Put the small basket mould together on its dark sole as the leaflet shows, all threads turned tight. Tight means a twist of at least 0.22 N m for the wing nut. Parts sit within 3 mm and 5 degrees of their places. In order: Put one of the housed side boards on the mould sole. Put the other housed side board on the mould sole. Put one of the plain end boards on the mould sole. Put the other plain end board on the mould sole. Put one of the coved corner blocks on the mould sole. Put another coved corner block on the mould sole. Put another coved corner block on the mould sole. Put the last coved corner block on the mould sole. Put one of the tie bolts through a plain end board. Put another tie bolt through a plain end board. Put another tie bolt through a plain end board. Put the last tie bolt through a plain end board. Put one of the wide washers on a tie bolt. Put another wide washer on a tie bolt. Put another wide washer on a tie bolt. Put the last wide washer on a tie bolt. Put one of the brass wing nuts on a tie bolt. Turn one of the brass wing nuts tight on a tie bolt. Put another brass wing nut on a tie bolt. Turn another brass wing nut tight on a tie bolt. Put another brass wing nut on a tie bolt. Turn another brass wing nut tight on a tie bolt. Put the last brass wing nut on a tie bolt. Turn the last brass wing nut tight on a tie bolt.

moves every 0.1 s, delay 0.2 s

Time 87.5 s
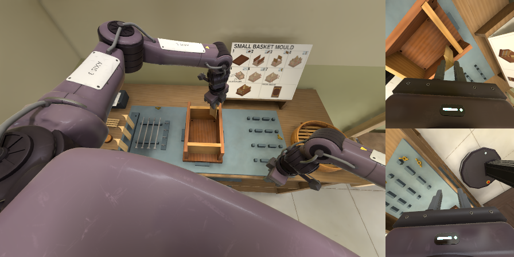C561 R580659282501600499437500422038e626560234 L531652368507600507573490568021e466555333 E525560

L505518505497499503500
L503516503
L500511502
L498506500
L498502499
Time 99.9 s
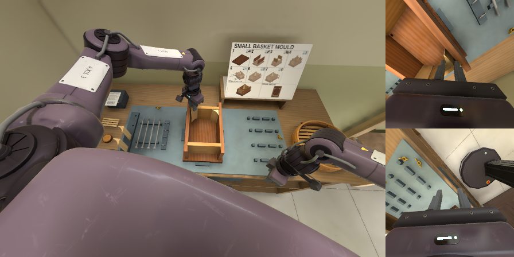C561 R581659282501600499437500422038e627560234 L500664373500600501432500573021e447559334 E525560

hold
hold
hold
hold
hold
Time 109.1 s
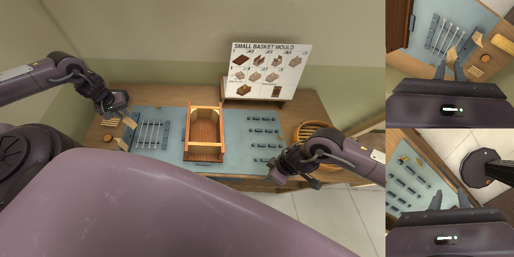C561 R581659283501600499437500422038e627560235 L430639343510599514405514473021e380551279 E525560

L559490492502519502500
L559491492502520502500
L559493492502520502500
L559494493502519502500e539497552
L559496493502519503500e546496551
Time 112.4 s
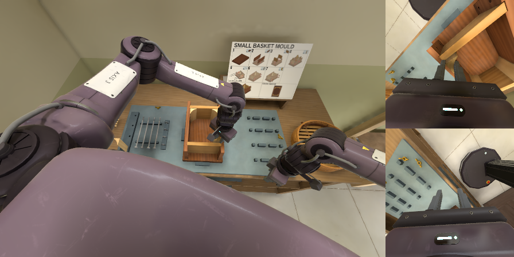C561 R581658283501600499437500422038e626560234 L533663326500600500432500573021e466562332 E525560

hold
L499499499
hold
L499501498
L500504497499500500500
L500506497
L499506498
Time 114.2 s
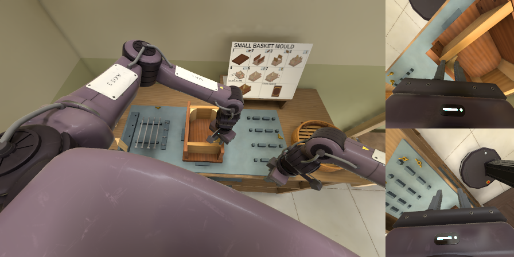C561 R581658282501600499437500422038e626560234 L533667325500600499432501573028e467564332 E525560

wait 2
L498494500e503495500
L496487500500501500500
L486474500500505500500
L472466500500511500500
L455474502500516500500
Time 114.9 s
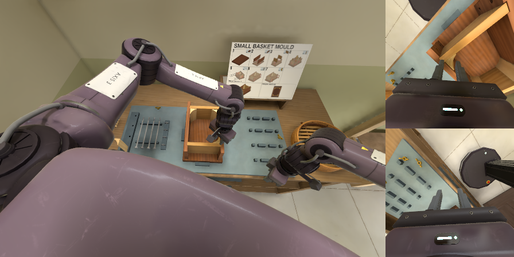C561 R580659283500600499437500422038e626560234 L531663325500600499433500575028e464560333 E525560

L443490502500519500503e450484503
L438498502500521500500e448488498
L439499502500521500500e445489494
L439500501500520500500e445490489
L440500501500520500500
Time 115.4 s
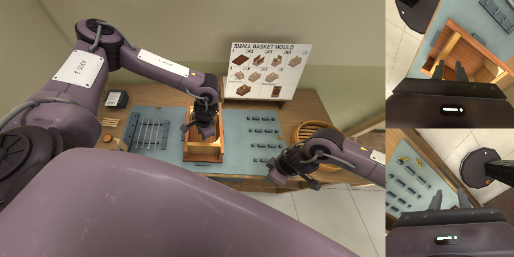C561 R581660283501600499437500422038e627561234 L505656326500600500462500592031e436552333 E525560

L441499502500520500500
L440500501500521501503
L440500501500521501500e446503463
L440500502500520500500
L440500502501520500500
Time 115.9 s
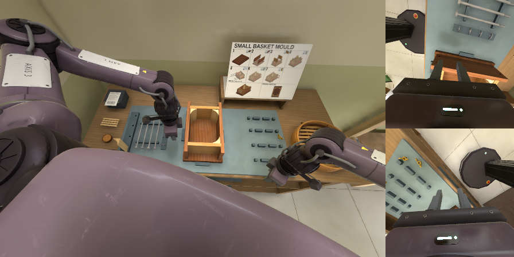C561 R581659283501600499437500422038e627560234 L473655327500600500500500600034e405550318 E525560

L441499502501521500500
L440499501500521501500
L440500501500521501503
L441503501501521501500
L442506502501520501500
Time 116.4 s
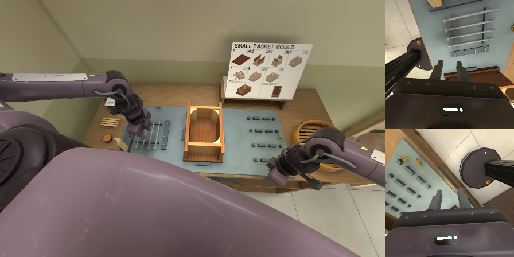C561 R581659283501600499437500422038e627560234 L440654328500600500537500593034e383553288 E525560

L444509501500520501500
L450509501500518500500
L462507501501514500500
L475504500501510501500
L486502499500505501500
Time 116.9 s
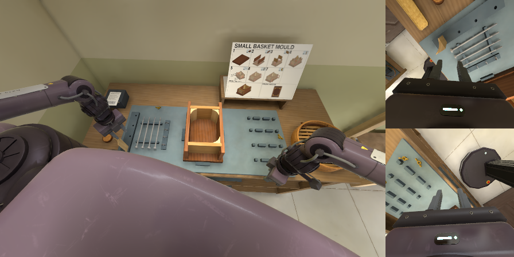C561 R581659283501600499437500422038e627560235 L410659329500600500567500574037e379552272 E525560

L493501499500503500500
hold
hold
L500499499
hold
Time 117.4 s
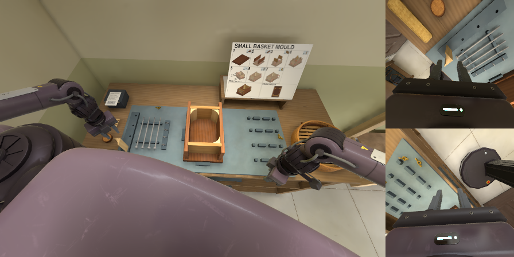C561 R581659283501600499437500422038e627560235 L404660329500600500573500568037e379552271 E525560

hold
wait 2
L501499498
L502499497
hold
hold
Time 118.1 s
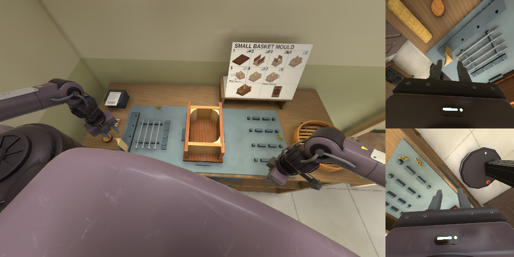C561 R581659283501600499437500422038e627560234 L405660329500600500573500568037e379552271 E525560

L501499499
hold
L501500499
L502510496
L504522494
L504523495
L502517497
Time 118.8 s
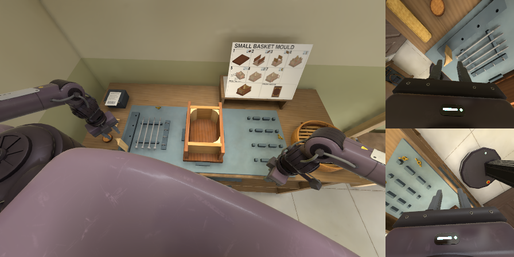C561 R581659283501600499437500422038e627560235 L405663328500600500573500568037e379552274 E525560

L501512498
L501509498
L501505498
hold
hold
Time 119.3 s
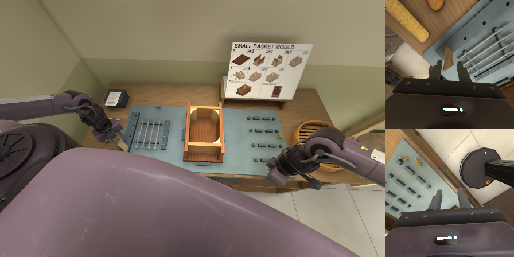C561 R581659283501600499437500422038e627560234 L406672327500600500573500568037e380552279 E525560

L500499499500500500463
hold
hold
hold
hold
hold
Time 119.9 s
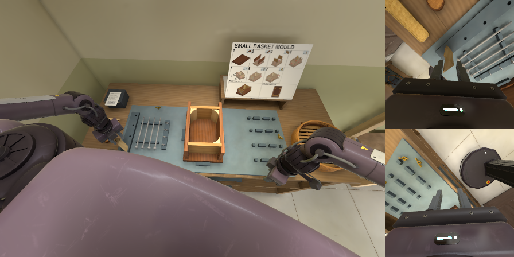C561 R581659283501600499437500422038e627560234 L406672328500600500573500568021e380552279 E525560

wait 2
L501494498
L501486498500502500500
L501472499500508500500
L502459499501516500500
L507454498503525499500
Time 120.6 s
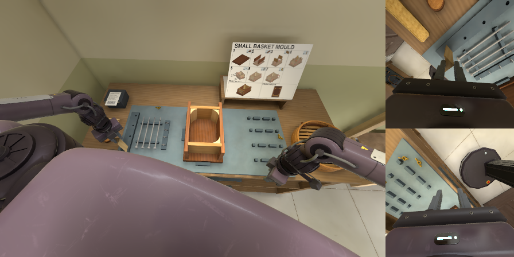C561 R581659283501600499437500422038e627560234 L406668327500600500575500566021e379551274 E525560

L513455497506532497500
L521460497508535496500
L529466498510536496500
L537475500508536498500e499500493
L543482501506535501500e500504512
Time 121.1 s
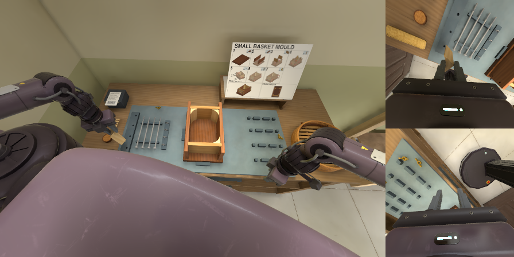C561 R581659283501600499437500422038e627560235 L413645327506599509598492518021e378548259 E525560

L546487503505535503500
L546490503504535504500
L547491502504535504500
L547492501504535504500
L547493501504534504500
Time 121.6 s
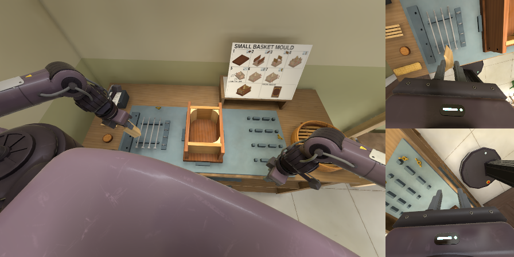C561 R581660283501600499437500422038e627560235 L437638329511599513588497452021e379549273 E525560

L547493502504534505500
L547494503504535505500
L547495502504535504500
L547496502504534504500
L547498502504534504500
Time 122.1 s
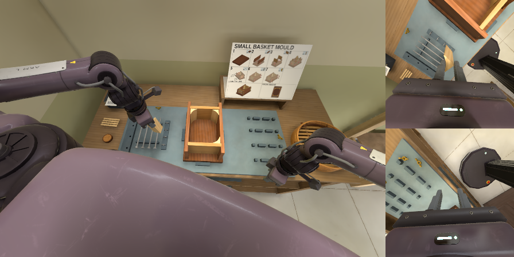C561 R581659283501600499437500422038e627560235 L463634331511599513538508408021e389551300 E525560

L547499502504534504500e543499544
L547500502505534504500
L547499503505535504500e549490537
L546501501504535505500e551484531
L543506500504534505500e550488525
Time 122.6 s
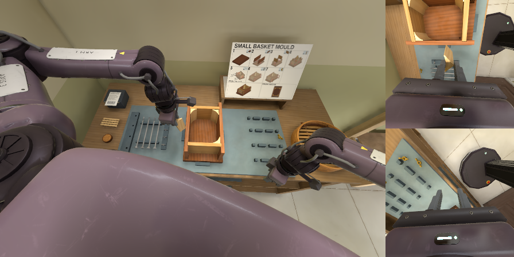C561 R581659283501600499437500422038e627560234 L488634333511598514473516405021e412550323 E525560

L536514497503532504500e544498518
L514530491498521505500
L492544485493509507500
L483548485492502507500
L484542488493500505500
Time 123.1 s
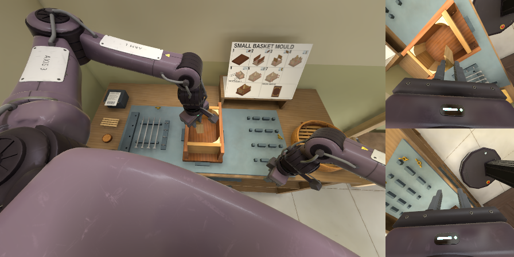C561 R580659283501600499437500422038e626560234 L504644332507599509428511432021e431551332 E525560

L489532491495500503500
L494522494
L498512497
L498506498
hold
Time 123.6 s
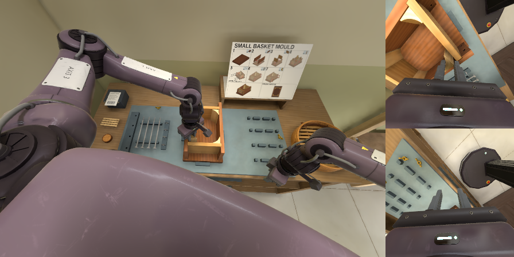C561 R581659283501600499437500422038e627560234 L499662327500600500426500432021e434559332 E525560

L499501499
L499500499
hold
hold
hold
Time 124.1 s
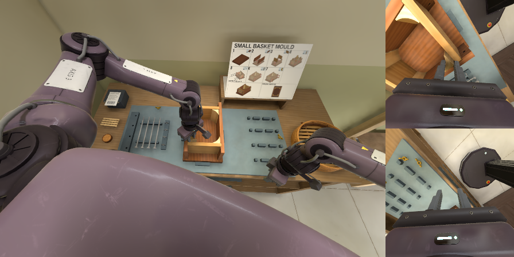C561 R581659283501600499437500422038e627560234 L499664327500600500427500432021e434559332 E525560

hold
hold
L498499499
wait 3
L497502499500499501500
L495505498
L496507498
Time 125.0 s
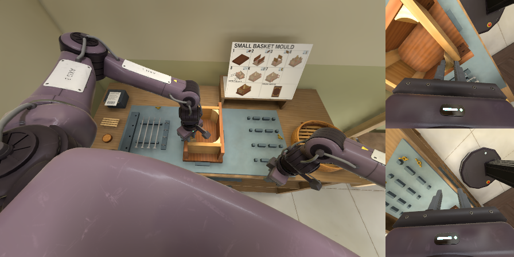C561 R581659283501600499437500422038e627560234 L498664327500600500427500432021e433559332 E525560

L498507498500499500500
L499505499
hold
hold
hold
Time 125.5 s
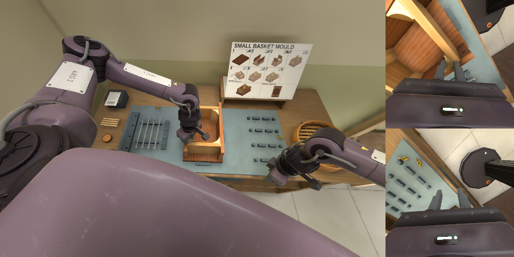C561 R581659283501600499437500422038e627560234 L497667326499600500428499431021e433561331 E525560

hold
L499499499500500500510
L499499499500500500507
hold
hold
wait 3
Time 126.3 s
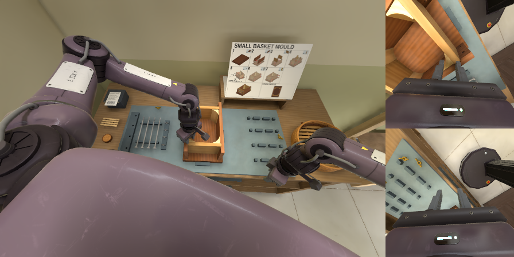C561 R581659283501600499437500422038e627560234 L497667326499600499428499431028e433561331 E525560

hold
L499495499
L497489499500499500500
L490480500501491500500
L481476500502482500500
L473483500503475500500
L468493501503470499500
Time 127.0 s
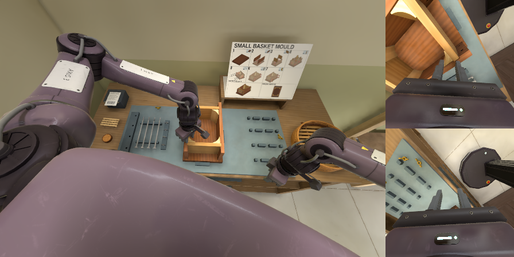C561 R581659283501600499437500422038e626560234 L494661326499600501435500424028e427557330 E525560

L465499502503468499500e467498485
L466500502503468498500e469496483
L467501501503468498500
L467502501504467498497
L467506501504467497500
